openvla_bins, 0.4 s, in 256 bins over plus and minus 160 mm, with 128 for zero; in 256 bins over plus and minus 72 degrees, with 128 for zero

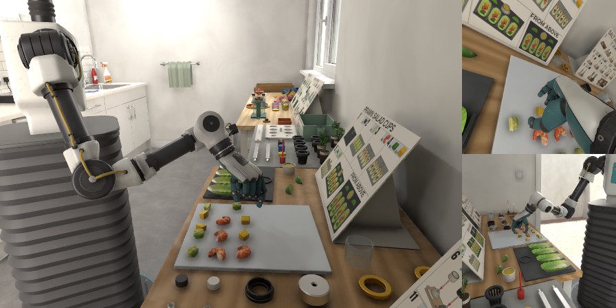R 46 124 799, 2 95 32, 87 14 -47, 33, tips 15 14 124, 15 80 125, 6 44 75, -10 40 66, -22 39 60. Base. Camera 434, -2 -95 -32

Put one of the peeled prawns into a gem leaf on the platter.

128 128 128 128 128 128 87 128 128 128 128 128 128 128 128 128 128 128 128 128 128 128 155 136 105
